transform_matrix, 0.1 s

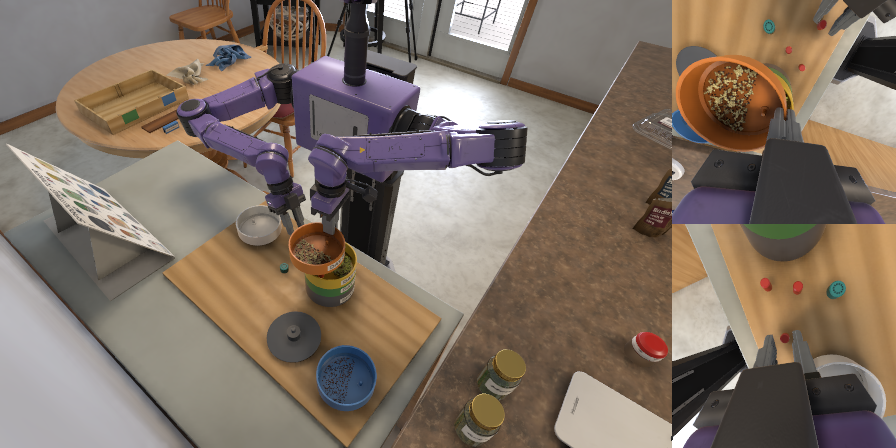R 381 34 64, 10 39 -92, 97 -26 0, 26. L 419 180 196, 0 0 -100, -99 -12 0, 4. Base. Camera 930 533 878, -57 -38 -73, -57 82 2
right matrix: 0.237 0.966 0.101 0.381 0.884 -0.257 0.389 0.034 0.402 -0.003 -0.916 0.064; gripper: 0.026
left matrix: 0.116 -0.993 0.004 0.419 -0.993 -0.116 0.000 0.180 0.001 -0.004 -1.000 0.196; gripper: 0.004
base: 0.000 0.000 0.000

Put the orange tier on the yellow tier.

right matrix: 0.237 0.966 0.102 0.381 0.884 -0.258 0.390 0.033 0.403 -0.002 -0.915 0.043
left matrix: 0.123 -0.992 0.002 0.400 -0.992 -0.123 0.001 0.197 -0.001 -0.002 -1.000 0.189; gripper: 0.000
